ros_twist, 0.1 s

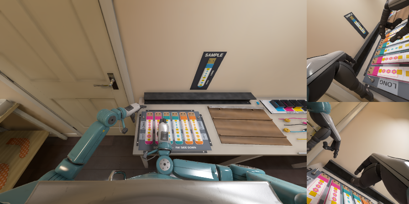R 394 -43 101, 77 0 -64, 64 -12 76, 4, tips 15 33 125, 16 61 126, 7 43 74. L 468 88 87, 26 -22 -94, -72 60 -35, 71, tips 16 11 123, 15 -106 124, 6 -44 75. Base. Head 0 50. Camera 111 0 628, 64 0 -77, 0 -100 0

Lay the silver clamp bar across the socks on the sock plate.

right_twist: {linear: {x: 0.000, y: 0.000, z: 0.000}, angular: {x: 0.00, y: 0.00, z: 0.00}}
right_gripper: {position: 0.010}
right_thumb: {thumb_x: 0.001, thumb_y: -0.067, thumb_z: 0.010}
right_index: {index_x: 0.000, index_y: 0.075, index_z: 0.015}
right_middle: {middle_x: -0.010, middle_y: 0.005, middle_z: 0.074}
left_twist: {linear: {x: 0.000, y: 0.000, z: 0.000}, angular: {x: 0.00, y: 0.00, z: 0.00}}
left_gripper: {position: 0.072}
left_thumb: {thumb_x: 0.000, thumb_y: 0.000, thumb_z: 0.000}
left_index: {index_x: 0.000, index_y: 0.000, index_z: 0.000}
left_middle: {middle_x: 0.000, middle_y: 0.000, middle_z: 0.000}
cmd_vel: {linear: {x: 0.000, y: 0.000}, angular: {z: 0.00}}
head: {pan: 0.00, tilt: 0.00}
